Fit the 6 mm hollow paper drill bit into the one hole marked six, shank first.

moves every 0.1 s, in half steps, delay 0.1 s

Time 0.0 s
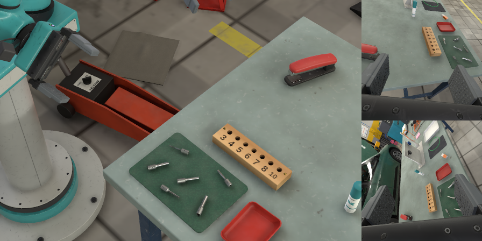C551 R457701442580530449443564448094 L524740541545533417412497452094

hold
R512516499497502507500
R529538497494504519500
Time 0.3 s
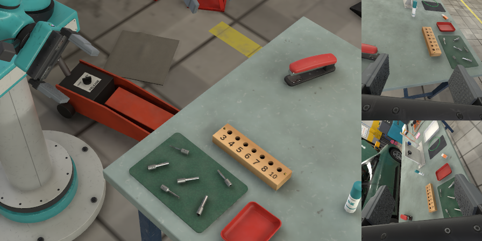C551 R457702442580530448443563448094 L524740541545533417412497452094

R550562495492504530500
R563582493490504538500
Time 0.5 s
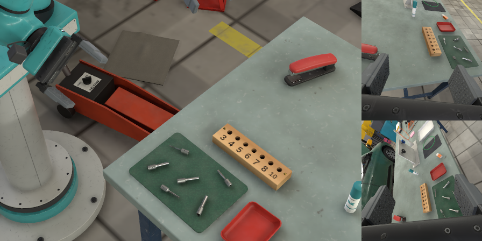C551 R461707442576536446436557448094 L524740541545533417412497452094

R569592494489502544500
R568594492492500545500
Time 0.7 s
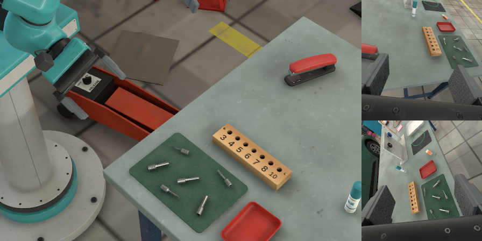C551 R469717441569545444428544447094 L524740541545533417412497452094

R569596494498496546500
R567594495499492544500
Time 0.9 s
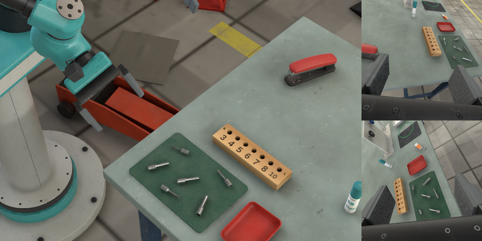C551 R476727440561555443422530446094 L524740541545533417412497452094

R565594496503490542500
R567596498506488540500
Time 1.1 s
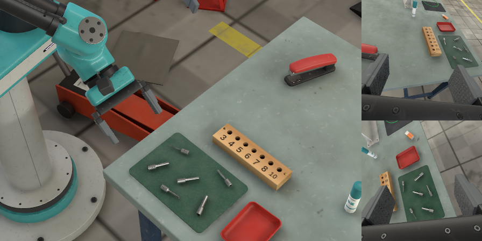C551 R483737439553565445419517443094 L524740541545533417412497452094

R567594498509484538500
R565594499512480535500
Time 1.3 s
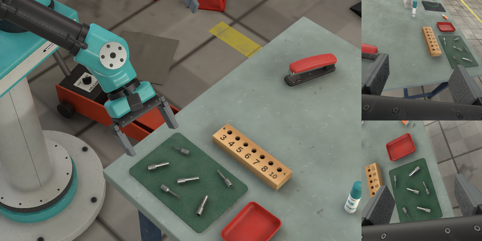C551 R491748438545574450420507440094 L524740541545533417412497452094

R565596499516478530500
R562594498518476526500
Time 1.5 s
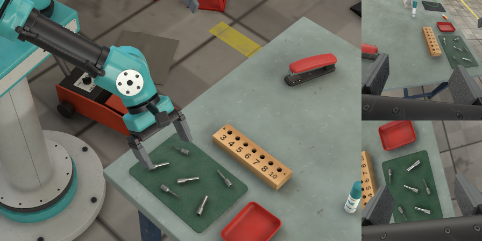C551 R498758438538582457424501435094 L524740541545533417412497452094

R558584499517476520500
R546566500514480512500
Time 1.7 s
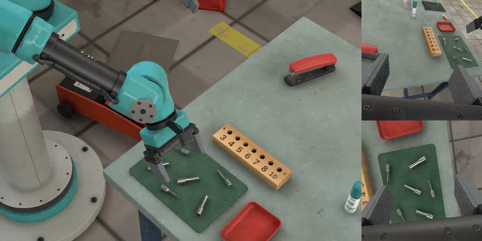C551 R504768438533588466430499428094 L524740541545533417412497452094

R529542499510486508500
R512516499
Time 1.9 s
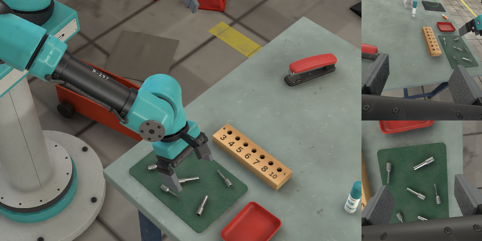C551 R509775438531591473435500424094 L524740541545533417412497452094

R503502500
hold
